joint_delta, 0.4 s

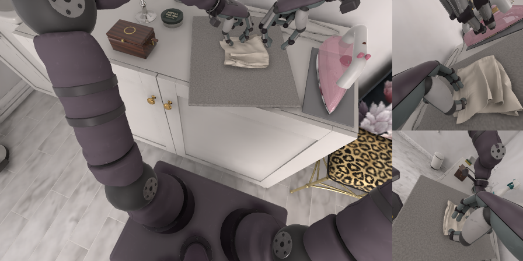R joints 4 25 41 81 -3 69 -56, 557 -23 985, 1 0 -100, 3 100 0, 26, tips 15 22 139, 24 62 140, 7 63 140, -9 33 70, -22 32 62. L joints 6 21 21 94 12 32 -53, 646 105 896, 15 -17 -97, -62 75 -23, 24, tips 15 -23 139, 23 -62 141, 6 -63 140, -9 -32 70, -22 -32 63. Torso joints 332. Camera 32 23 1357, 43 17 -89, 36 -93 0

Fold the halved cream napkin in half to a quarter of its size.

R423583507464431539480501t500500500i500500500m500499500r500499499 L590554586416557655322503t501503501i500500500m500500500r500500500l500500500
